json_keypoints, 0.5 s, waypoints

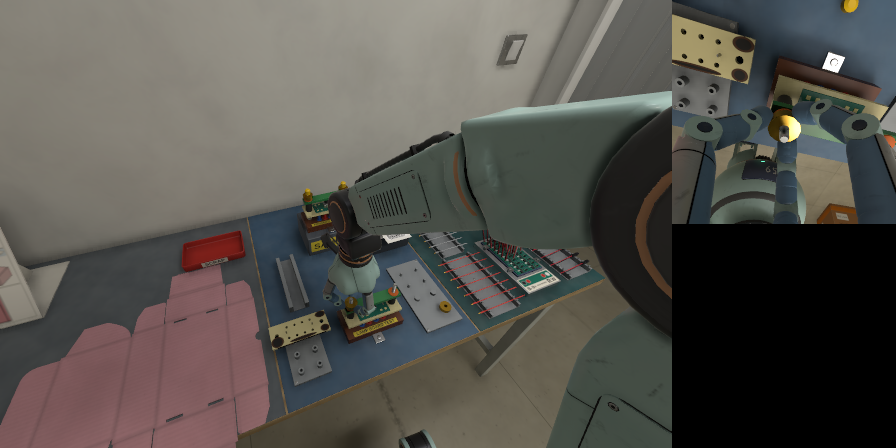R 348 43 106, 0 1 -100, -23 -97 -1, 22, tips 0 -20 147, 19 6 146, -14 11 146. Base. Camera 61 182 611, 70 -26 -66, -34 -94 0
{"arm": {"points": [347.6, 41.9, 225.5, 353.0, 63.0, 105.7, 343.3, 22.2, 105.4], "thumb": [0.0, -19.5, 146.8], "index": [18.9, 5.7, 146.1], "middle": [-13.6, 11.2, 145.9]}, "base": [0.0, 0.0, 0.000]}

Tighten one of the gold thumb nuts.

{"arm": {"points": [348.0, 41.5, 226.3, 359.7, 47.2, 106.3, 337.9, 36.5, 106.2], "thumb": [0.0, -6.5, 140.5], "index": [-2.0, 7.4, 138.7], "middle": [-3.6, -6.4, 137.0]}}
